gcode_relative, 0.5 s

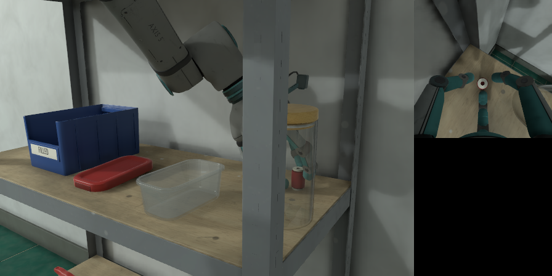R 829 38 36, 30 -47 -83, -95 -13 -27, 45, tips 0 -33 179, 28 16 178, -27 16 178. Camera 184 -218 265, 79 57 -23, 58 -81 -2

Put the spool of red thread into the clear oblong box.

G91 G1 X0.2 Y-0.4 Z-1.4 A0.0 B0.0 C0.0 S25.2
M100 (thumb) 0.0 9.2 1.0
M100 (index) -7.5 -3.5 1.8
M100 (middle) 7.1 -4.5 1.8
